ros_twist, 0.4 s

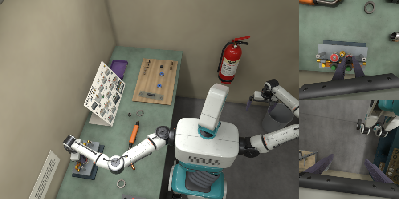R 382 -336 219, 0 0 -100, 0 100 0, 128. L -90 749 121, 0 -1 -100, -97 -23 0, 27. Base. Camera -570 110 1600, 55 16 -82, 18 -98 -7

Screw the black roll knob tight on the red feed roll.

right_twist: {linear: {x: 0.000, y: 0.000, z: 0.000}, angular: {x: 0.00, y: 0.00, z: 0.00}}
right_gripper: {position: 0.128}
left_twist: {linear: {x: -0.001, y: -0.001, z: 0.000}, angular: {x: 0.03, y: 0.00, z: -2.11}}
left_gripper: {position: 0.000}
cmd_vel: {linear: {x: -0.001, y: 0.000}, angular: {z: 0.000}}
